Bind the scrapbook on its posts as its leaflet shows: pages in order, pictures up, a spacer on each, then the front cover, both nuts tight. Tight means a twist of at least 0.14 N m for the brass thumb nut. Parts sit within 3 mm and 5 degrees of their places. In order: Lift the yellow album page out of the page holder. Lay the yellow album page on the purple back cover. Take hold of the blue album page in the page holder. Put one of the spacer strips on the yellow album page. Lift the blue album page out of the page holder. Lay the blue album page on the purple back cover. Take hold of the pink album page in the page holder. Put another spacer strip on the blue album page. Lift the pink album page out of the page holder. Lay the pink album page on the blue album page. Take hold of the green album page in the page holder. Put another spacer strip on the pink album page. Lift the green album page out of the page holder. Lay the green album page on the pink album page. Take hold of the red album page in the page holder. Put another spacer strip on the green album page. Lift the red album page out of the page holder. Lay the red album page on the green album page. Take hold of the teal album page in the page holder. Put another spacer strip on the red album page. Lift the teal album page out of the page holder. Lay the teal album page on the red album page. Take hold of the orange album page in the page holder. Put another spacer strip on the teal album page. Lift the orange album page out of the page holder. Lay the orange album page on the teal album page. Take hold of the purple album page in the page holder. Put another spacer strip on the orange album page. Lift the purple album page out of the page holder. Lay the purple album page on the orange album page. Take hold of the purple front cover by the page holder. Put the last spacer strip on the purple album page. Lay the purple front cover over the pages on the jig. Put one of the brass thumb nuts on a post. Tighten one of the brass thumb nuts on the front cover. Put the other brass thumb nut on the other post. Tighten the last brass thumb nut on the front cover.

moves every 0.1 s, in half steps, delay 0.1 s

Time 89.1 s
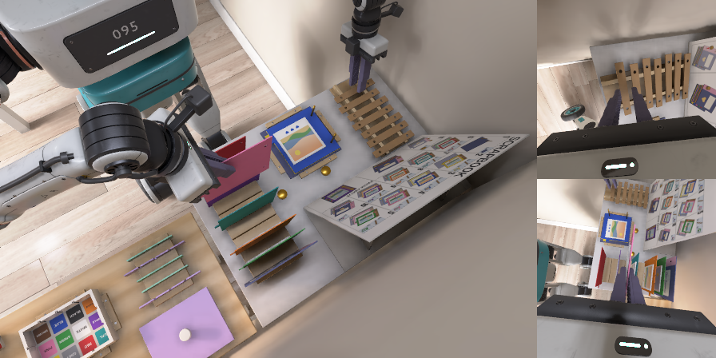C571 R488642304536590523553500415005e397614276 L574705394515596475550471418026e528629476

hold
L500502500
L498508501
L498516501
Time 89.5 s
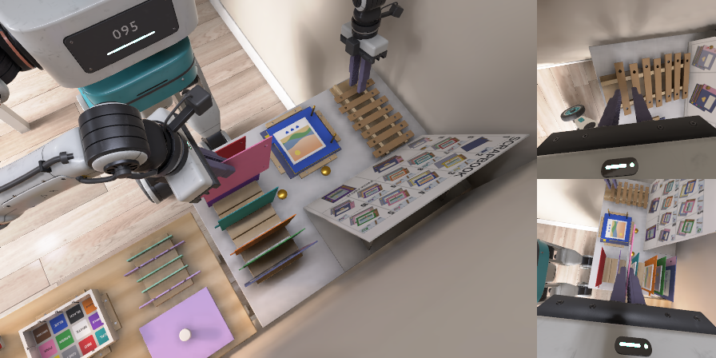C571 R488642304536590523553500415005e397614276 L574705394515596475549471418026e528629476

L498522501501498502500
L498526501
L498520501
L500510500
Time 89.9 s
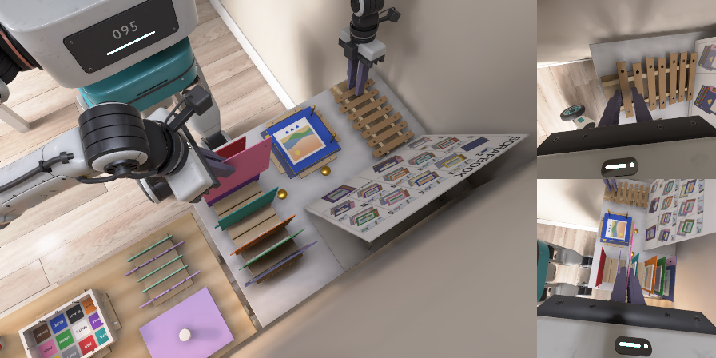C571 R488642304536590523553500415005e397614276 L573710394515596476550471418026e529628475

L499504503
hold
L497500503514500507500
L499500503528500517500
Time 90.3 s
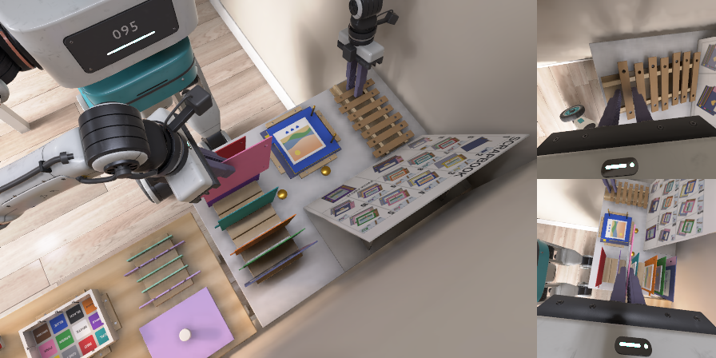C571 R488642304536590523553500415005e397614276 L573711394515596475550471418026e529628475

L500498500532500522500
L499496498531500520500
L500496500520500512500
L500498500
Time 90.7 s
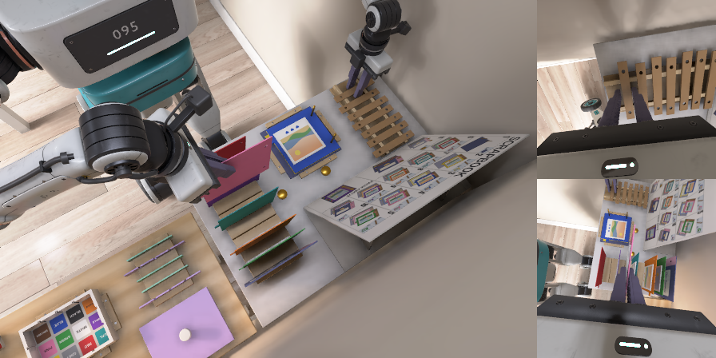C571 R488642304536590522553500415005e397614276 L573711394501600497552497415026e539628462

hold
L500500500500500500483
hold
hold
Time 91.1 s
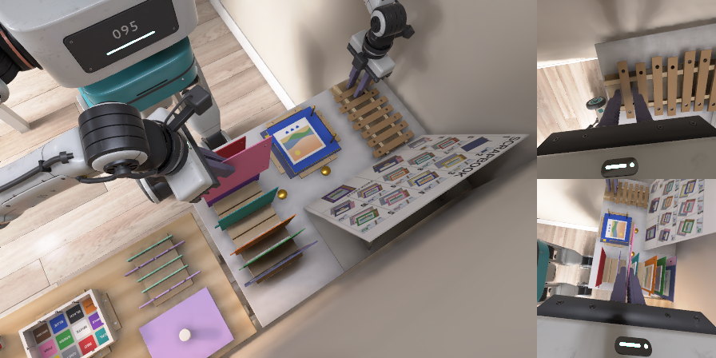C571 R488642304536590523553500415005e397614276 L573710394499600500553500415026e540629460

hold
hold
hold
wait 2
R501500502507506502500 L500490500
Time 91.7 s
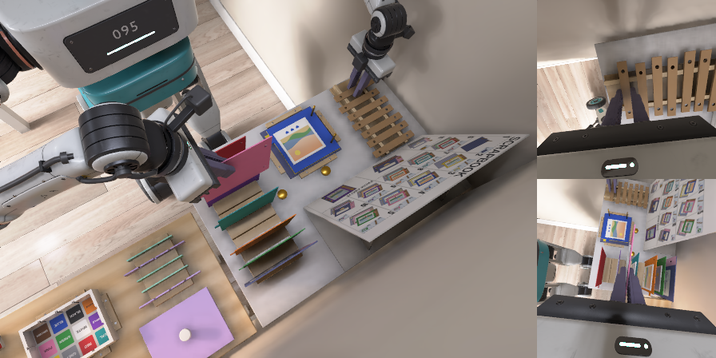C571 R488642304536590523553500415005e397614276 L573711394499600500553500415019e540629460

R503500503518512502500 L499476498
R505498507532522505500 L495462493500508500500
R508498510544534508500 L489454487500518500500
R511498513556542510500 L480456476500534500500
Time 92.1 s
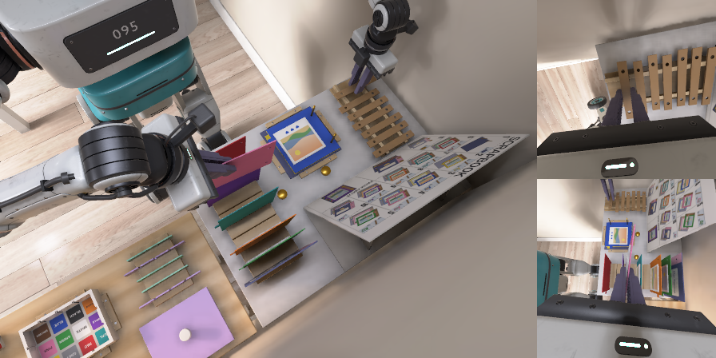C571 R488642305537586533541517410005e396616275 L572704393500600500549500413019e540628461

R514500514564546509500e477540490 L471462464500552500500
R516508513566548510500 L462472453502568499500
R517518510567550512500 L455480445502578499500
R519528510566550510500 L453486441501582502500
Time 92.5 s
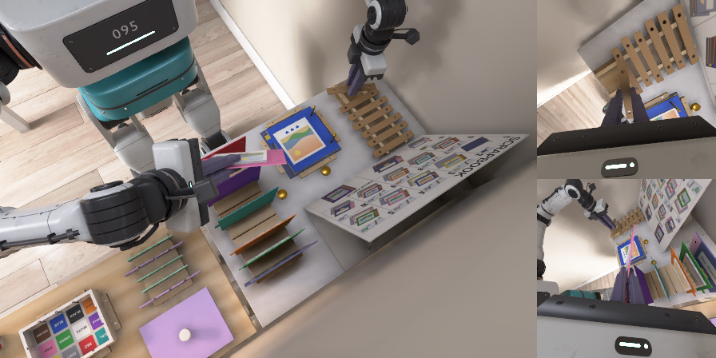C571 R492643308547568556507561421005e392625274 L565697385500600500508500400019e542628457

R518536508566548510500 L451486442501582502500
R515538505560544511500 L451486442498582501500
R513534501550538508500e475536501 L454486443498582501500e518488454
R510524503536526505500e465534505 L456494449500574500500
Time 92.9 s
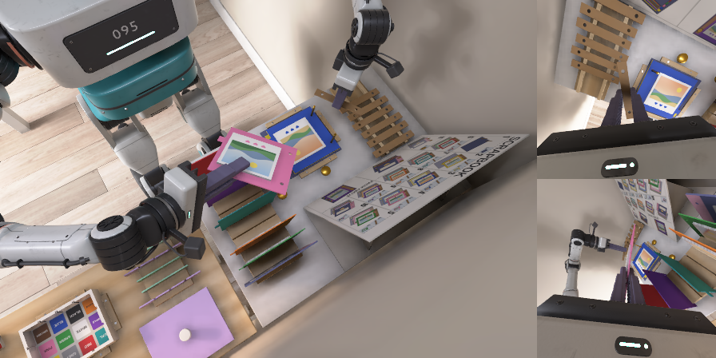C571 R496651309564544563478589460005e382641273 L554694372500600500448500415019e547627448

R504516500522518502500 L465500454500564500500
R503508501512508502500 L472512468501546502500
R500502500503502501500 L484518481498530501500
L492520490498514501500
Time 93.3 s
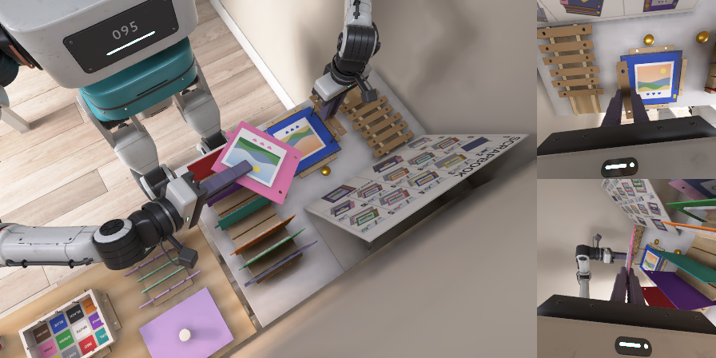C571 R497654310570536562473593477005e376646274 L547695363500600501417500444019e550626438

L497516497
R500500500 L500510500500500500500
hold
hold
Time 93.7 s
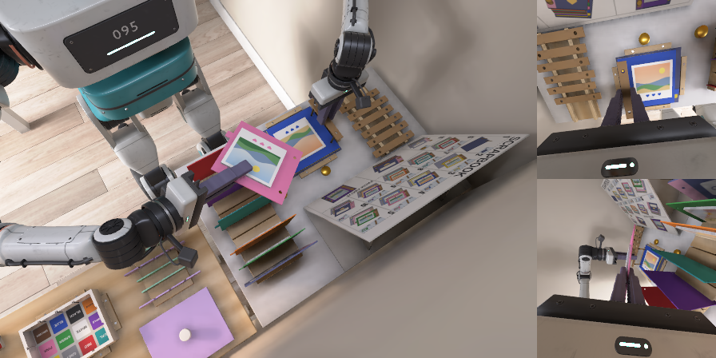C571 R497654309570536562473593476005e376646274 L547698362500600500415500447019e550627437

hold
L500502500
L500504500
L500508500
L500514500
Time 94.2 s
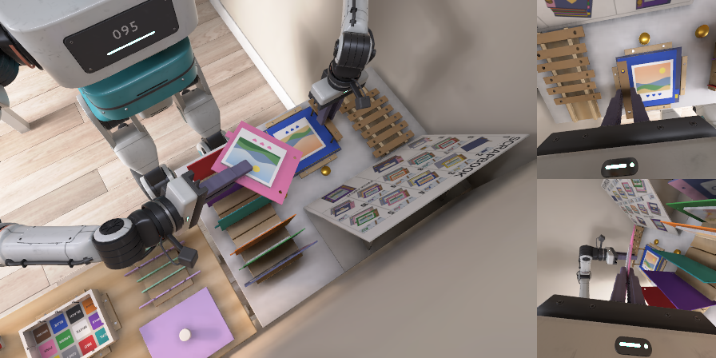C571 R497654310570536562473593476005e376646274 L547698363500600500415500447019e550627437

L501526502
L500536500
L500540500
L500540500
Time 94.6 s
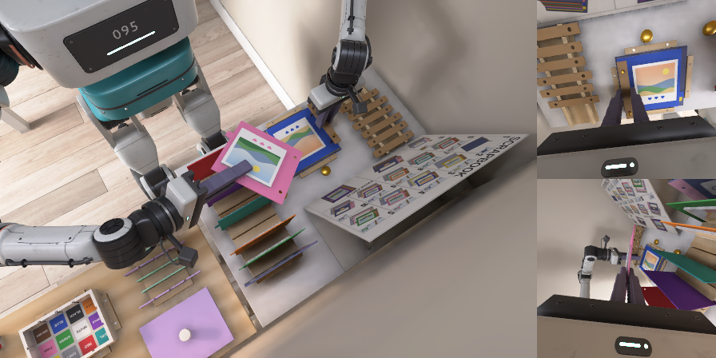C571 R497654310570536562473593476005e376646274 L547705363500600500415500447019e550628437

L500530500
L500516500500500500510
L502506499500500500507
hold
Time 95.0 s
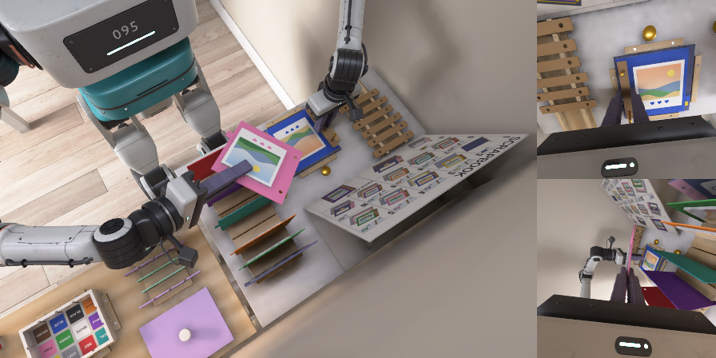C571 R497654310570536562473593476005e376646274 L547710363500600500415500447021e550630436

L500500500
hold
hold
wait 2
L500488500500500500504
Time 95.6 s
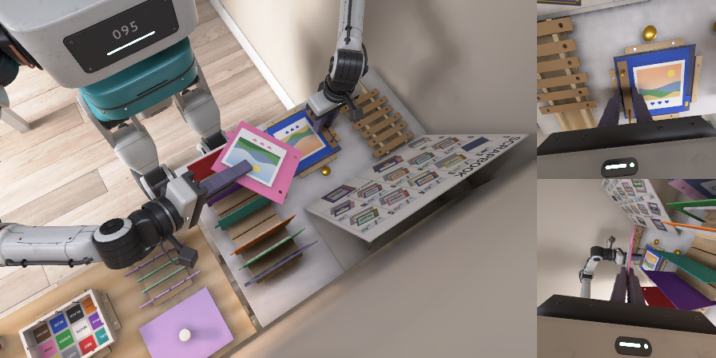C571 R497654310570536562473593476005e376646274 L547710363500600500415500447026e550630436

L500472500500500500516
L499450496500502500500
L494430490498506501538
L485412478494516502500e500474494
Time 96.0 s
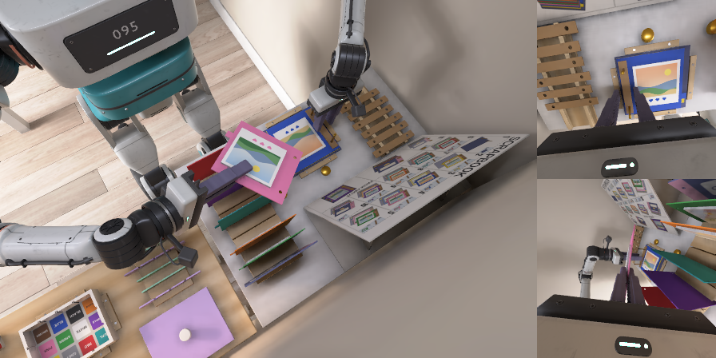C571 R497654310570536562473593476005e376646274 L547704362500600500415500448042e550629437

L478400466491528504527
L468396452485540506500
R501502502 L463398444483546507528
R507504508 L457400440481550507500
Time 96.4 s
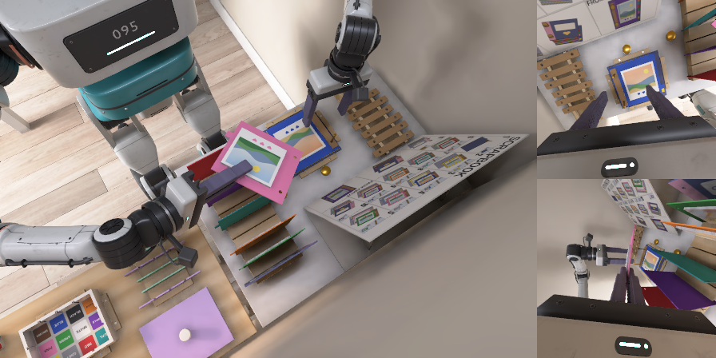C571 R497654310570536562473593476005e376646274 L542683355496600493406494466090e551623435

R517508515 L452404437482552509515
R532514526 L443424438480552508500e502474456
R543522537 L435446440480552508500
R549526543 L434470447481548507500
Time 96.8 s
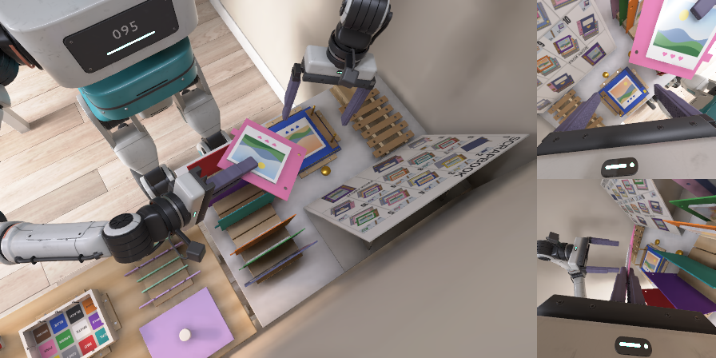C571 R500656313570536562473593476005e380647275 L531663342486597482401487506126e552618425

R546524540 L437490454483542507500
R533518530 L451500468487530505500
R521510520 L469500480491518504500
R510504509 L484500491494508502500
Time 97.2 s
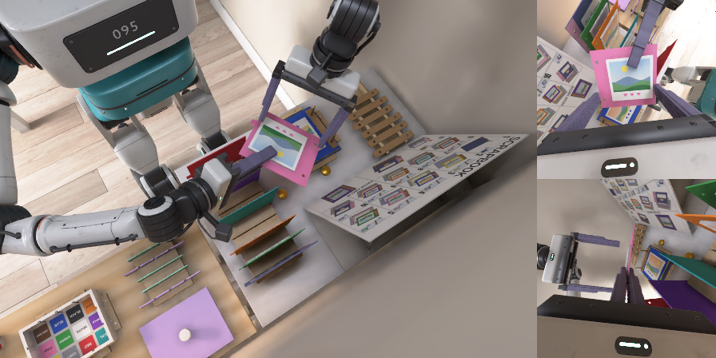C571 R510661321570536562473593476005e389649276 L518659332475594477409485538126e552618417

R503502503
L500500500500500500500
hold
L500502500
L499508498501500502500
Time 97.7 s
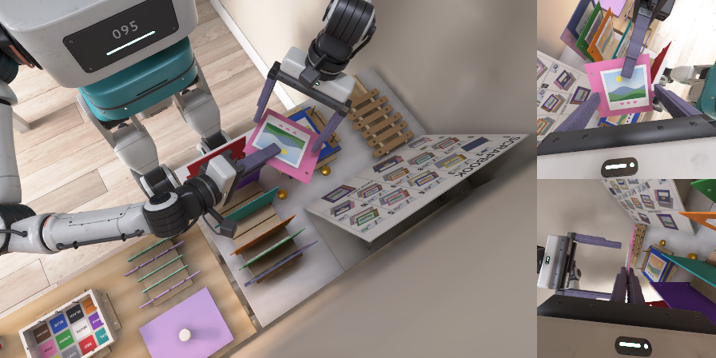C571 R511661322570536562473593476005e390650276 L516659331473593476410485542126e552618417

L498514494
L494520491499500503500
L493522492499498503496
L494518496
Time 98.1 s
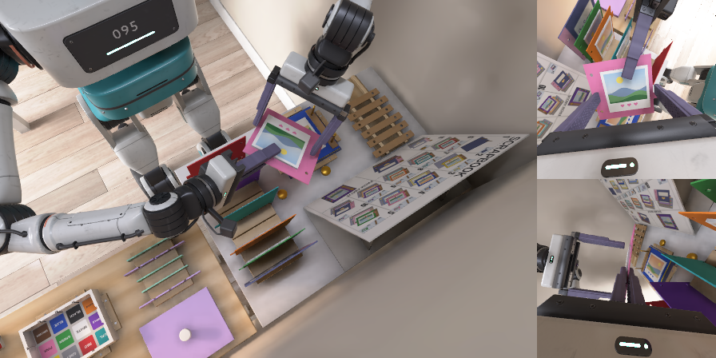C571 R511661322570536562473593476005e390650276 L516662330472593476411484542126e552619416

L497510497
L499506498
hold
hold
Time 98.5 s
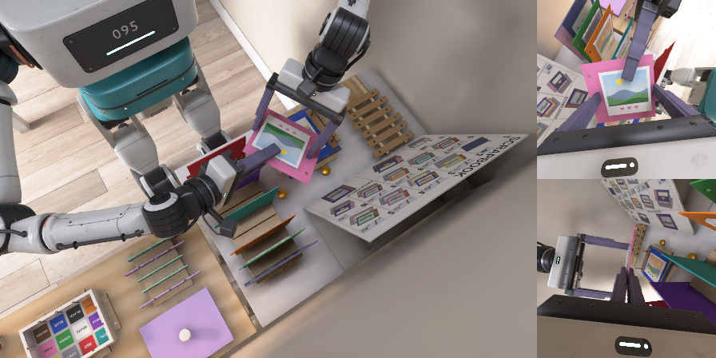C571 R511661322570536561473593476005e390650276 L515664329472593476410484541122e552620416

L500500500500500500472
hold
hold
L500502500
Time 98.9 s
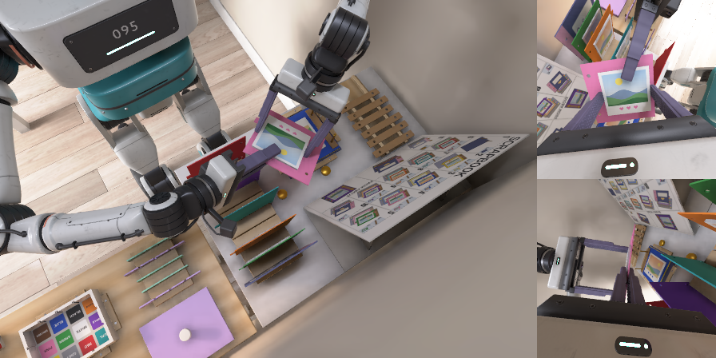C571 R511661322570536561473593476005e390650276 L515665329472593475410484541107e552620416

hold
hold
R501498502502498499515
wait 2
R498498501
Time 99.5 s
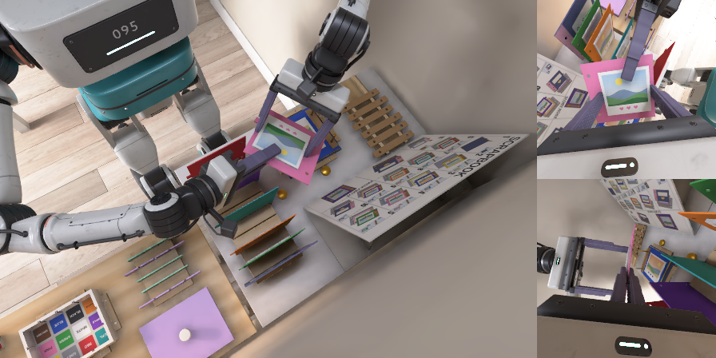C571 R511661322570536562473593476005e390650276 L515665329472593476410483541107e552621416

hold
R499502498500500500500
R496500495
R487494488
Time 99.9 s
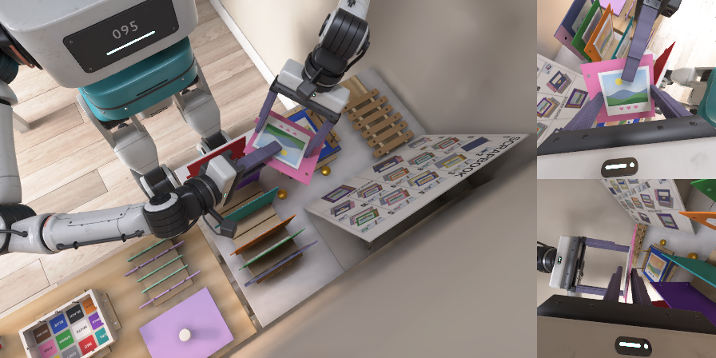C571 R511661322570536562473593476020e390650276 L515665329472593476410484541107e552621416

R475488474497498499500 L501500502
R460480460496496500500 L507502508
R458480448487490499497e475478491 L517510517502496499500e500498522
R466484436473480496497e499470492 L525522526506486498500
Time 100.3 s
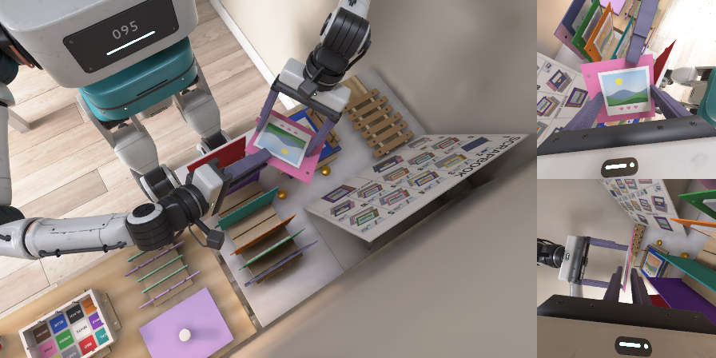C571 R504658316569538562474593473020e385649275 L516665330472593476410484541107e552621417

R481494430458466493500e535458495 L532536537511470496500
R497504428445454492500 L537548545519452493500
R511512425435448489500 L538558554526436490500
R517516422431446489500 L535566557532426488500
